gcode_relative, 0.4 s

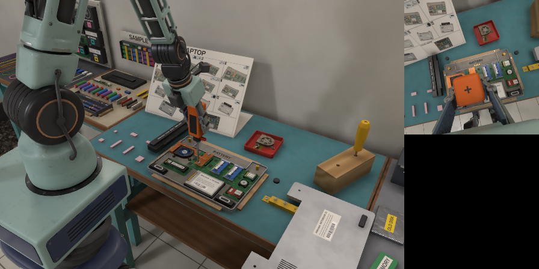R 443 -72 175, 36 -5 -93, -11 -99 1, 41. Base. Camera -277 -503 709, 72 41 -56, 49 -87 -2

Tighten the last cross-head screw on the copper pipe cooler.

G91 G1 X0.0 Y0.0 Z0.0 A0.0 B0.0 C0.0 S31.6
